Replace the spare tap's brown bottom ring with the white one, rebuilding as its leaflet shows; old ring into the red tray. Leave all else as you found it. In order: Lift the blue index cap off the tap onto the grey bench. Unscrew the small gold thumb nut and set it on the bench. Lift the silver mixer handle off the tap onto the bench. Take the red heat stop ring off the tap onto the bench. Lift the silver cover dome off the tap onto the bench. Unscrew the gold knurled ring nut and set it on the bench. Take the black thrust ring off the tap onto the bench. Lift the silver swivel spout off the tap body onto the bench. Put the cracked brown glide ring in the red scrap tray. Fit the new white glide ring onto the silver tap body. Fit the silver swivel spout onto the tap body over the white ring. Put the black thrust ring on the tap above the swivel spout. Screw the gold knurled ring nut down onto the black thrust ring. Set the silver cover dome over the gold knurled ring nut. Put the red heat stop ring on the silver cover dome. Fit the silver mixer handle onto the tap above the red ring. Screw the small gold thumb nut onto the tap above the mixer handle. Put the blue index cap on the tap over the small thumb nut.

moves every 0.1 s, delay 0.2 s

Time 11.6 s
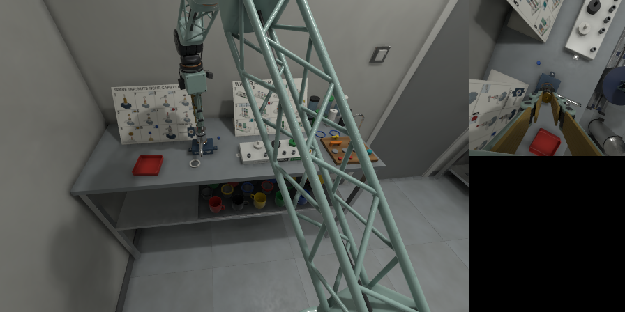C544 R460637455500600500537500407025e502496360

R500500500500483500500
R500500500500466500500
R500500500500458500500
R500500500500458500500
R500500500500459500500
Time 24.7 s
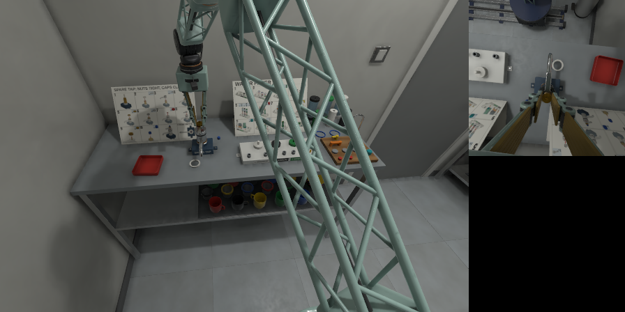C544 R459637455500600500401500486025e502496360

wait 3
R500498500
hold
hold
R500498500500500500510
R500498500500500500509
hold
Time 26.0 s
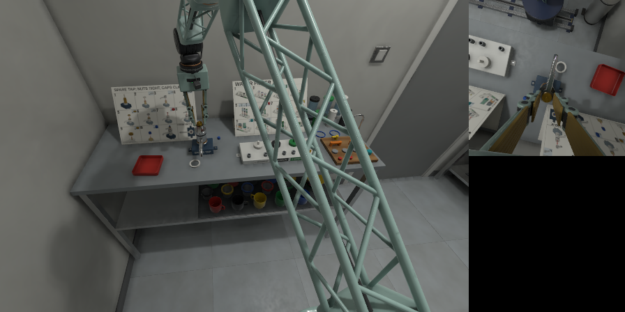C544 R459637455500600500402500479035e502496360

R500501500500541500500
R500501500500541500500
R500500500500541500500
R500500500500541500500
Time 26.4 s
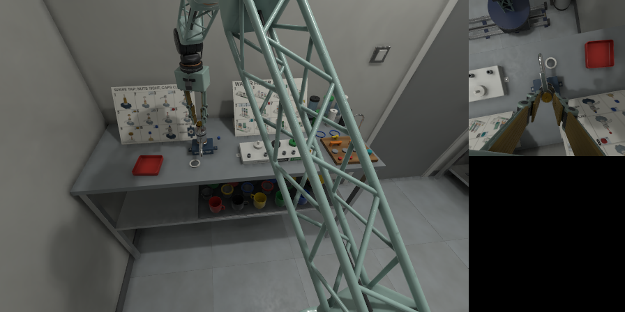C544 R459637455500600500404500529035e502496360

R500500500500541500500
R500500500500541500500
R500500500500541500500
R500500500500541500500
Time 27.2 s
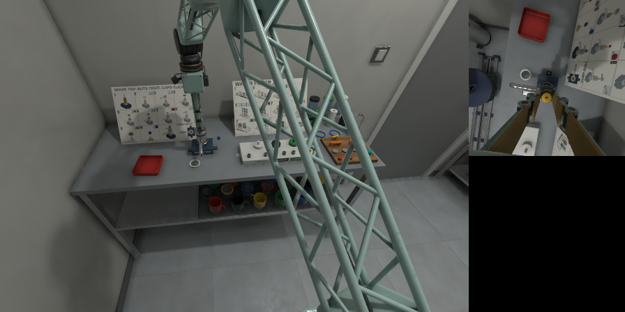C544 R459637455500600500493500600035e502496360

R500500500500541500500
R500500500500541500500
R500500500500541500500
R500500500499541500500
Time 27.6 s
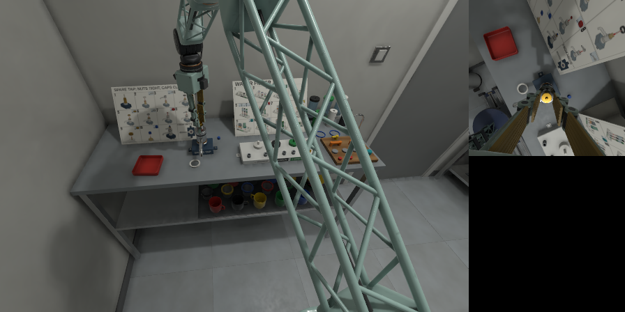C544 R459637455500600500551500586035e502496360

R500500500499541500500
R500500500500541500500
R500500500500540500500
R500500500500541500500
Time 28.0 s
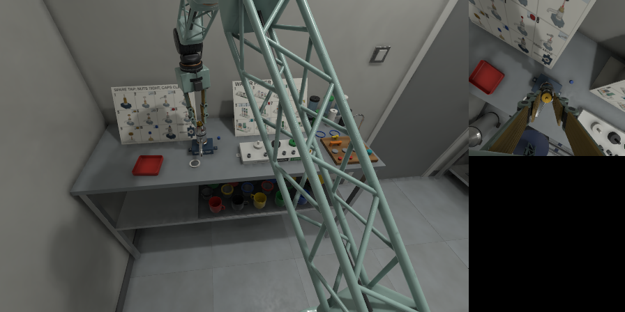C544 R459637455500600500591500542035e502496360

R500501500500541500500
R500500499500541500500
R500499500500541500500
R500500500500541500500
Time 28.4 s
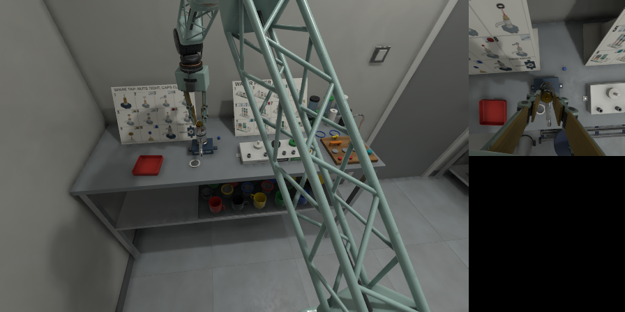C544 R459637455500600500599500483035e502496360

R500501500500541500500
R500500500500541500500
R500500500500541500500
R500500500500541500500
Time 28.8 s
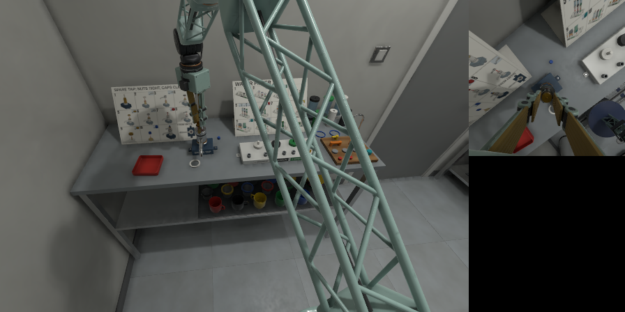C544 R459637455500600500571500430035e502496360

R500500500500541500500
R500500500500540500500
R500500500500540500500
R500500500500541500500
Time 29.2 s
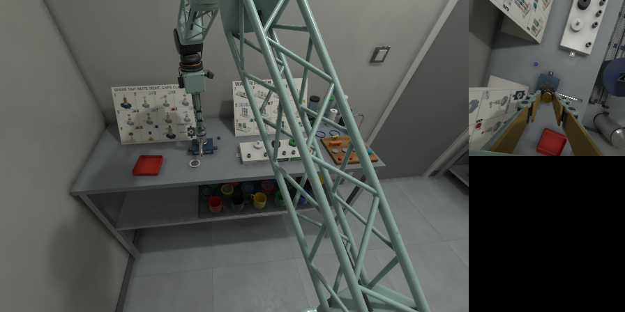C544 R459637455500600500519500402035e502496360

R500500500500541500500
R500500500500541500500
R500500500500541500500
R500500500500541500500
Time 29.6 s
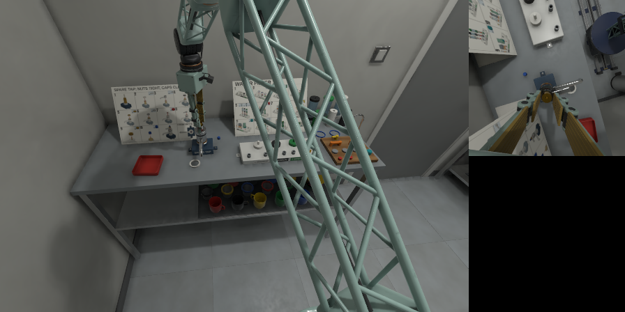C544 R459637455500600500460500408035e502496360

R500500500500535500500
R500500500500519500500
hold
hold
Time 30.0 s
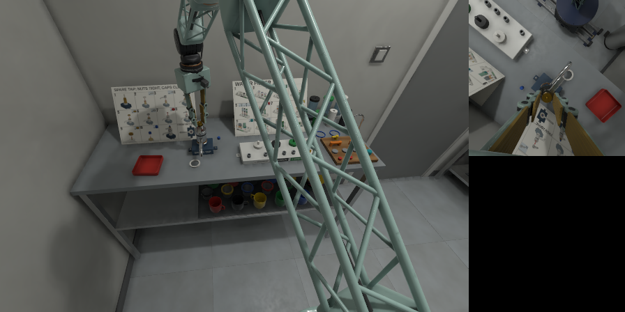C544 R460637455500600500419500442035e502496360

R500500500500499500465
hold
hold
hold
hold
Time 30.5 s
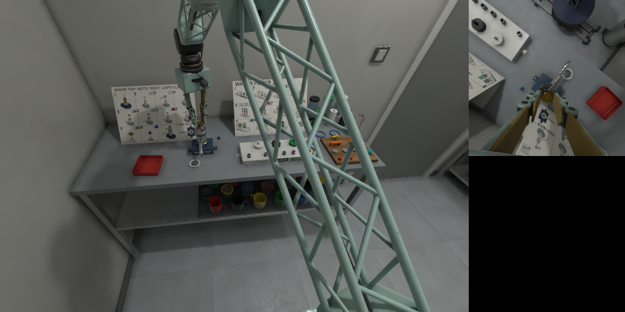C544 R460637455500600500418500442032e502496360

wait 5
R500501501
hold
hold
R500501501500484500500
R500501501500467500500
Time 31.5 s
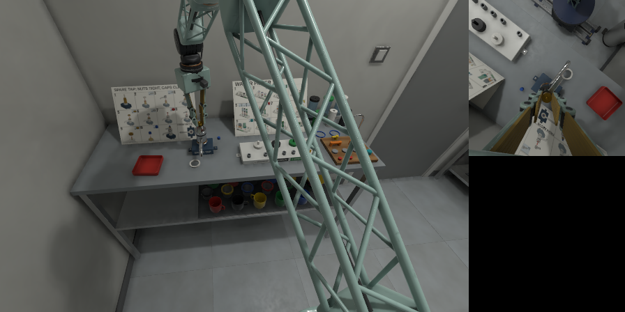C544 R459637455500600500418500442026e502496360

R500501501500459500500
R500501501501458500500
R500501501501458500500
R500501501500458500500
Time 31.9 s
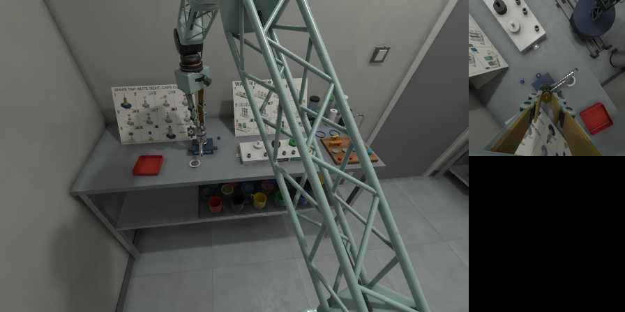C544 R459637455500600500445500416026e502496360

R500500501500458500500
R500500501500459500500
R500500500500459500500
R500500500500458500500
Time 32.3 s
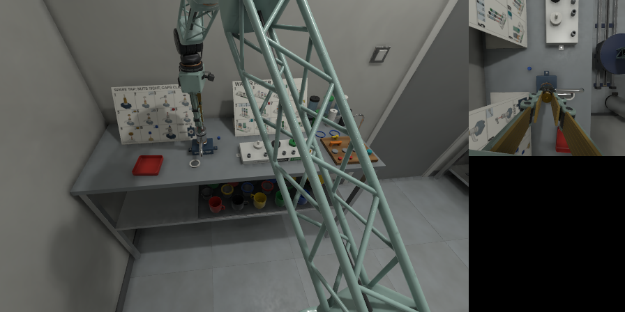C544 R460637455500600500503500400026e502496360

R500500500500458500500
R500500500500459500500
R500500500500459500500
R500500500500459500500
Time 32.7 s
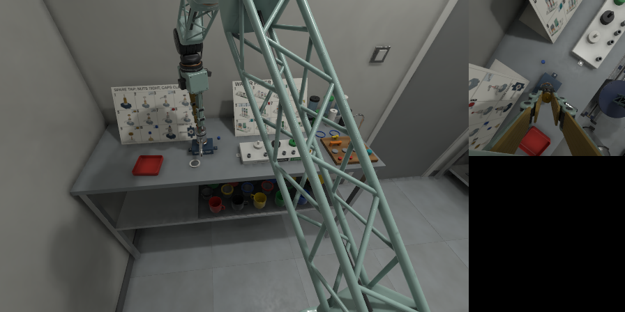C544 R459637455500600500560500420026e502496360

R500500500500459500500
R500500500500459500500
R500500500500459500500
R500500500500459500500
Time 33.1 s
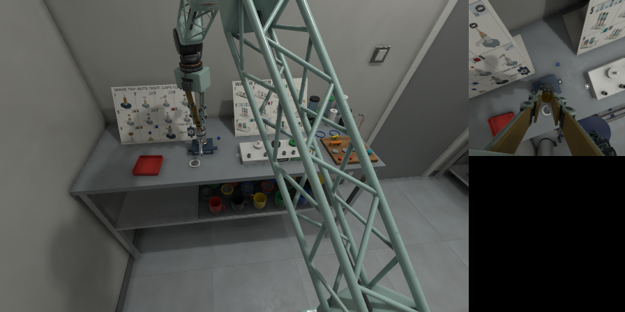C544 R459637455500600500595500468026e502496360

R501500500500459500500
R501500500500459500500
R500500500500459500500
R500499500500459500500
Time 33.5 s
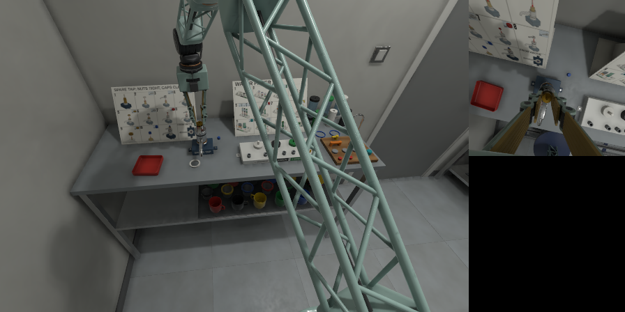C544 R459637455500600500596500527026e502496360

R500499500500459500500
R501499500500459500500
R501499500500459500500
R501499500500459500500
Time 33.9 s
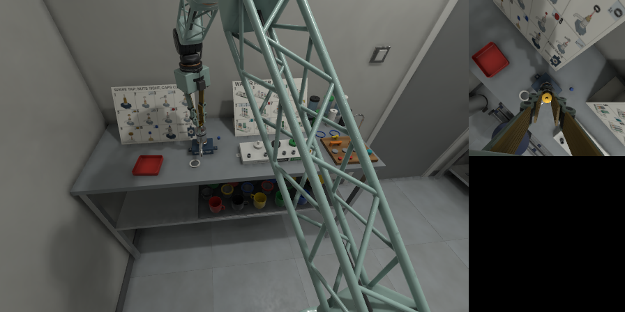C544 R459637455500600500564500577026e502496360

R500499500500459500500
R500499501500459500500
R500499501500459500500
R501499501500459500500
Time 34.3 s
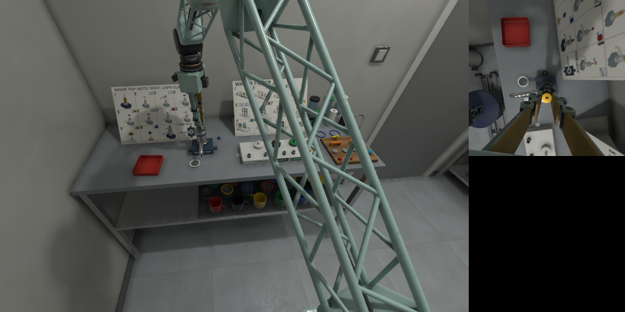C544 R459637455500600500509500600026e502496360

R501499501500459500500
R500499501500459500500
R500499501500459499500
R500499501500459499500
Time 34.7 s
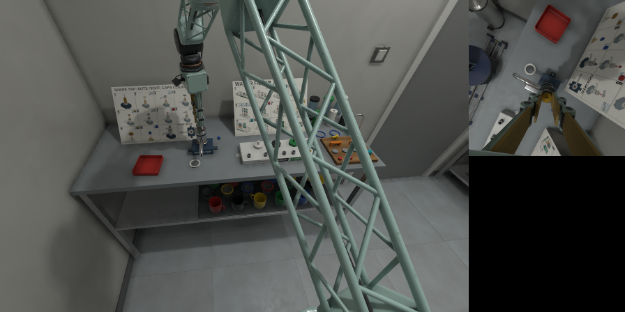C544 R459637455500600500451500587026e502496360

R500499501500459500500
R501499501500459500500
R501499501500459500500
R500498501501459500500
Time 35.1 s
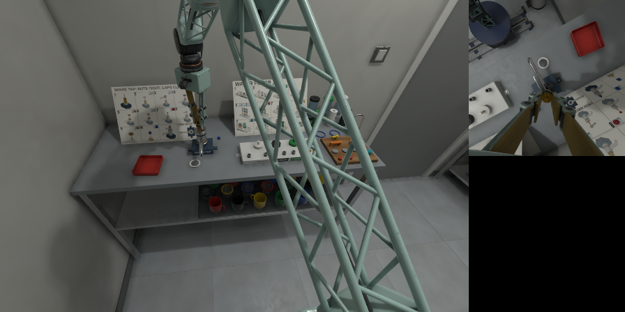C544 R459637455500600500410500544026e502496360

R500498501501461500500
R500498501501474500500
R500498501500489500500
hold
